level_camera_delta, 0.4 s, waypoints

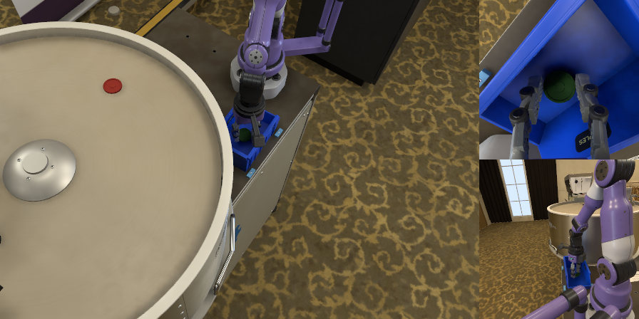R 70 888 567, 0 100 0, -96 0 -27, 34. Camera 917, 6 87 49, 100 -6 0

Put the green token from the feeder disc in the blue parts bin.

R500502500500500500511
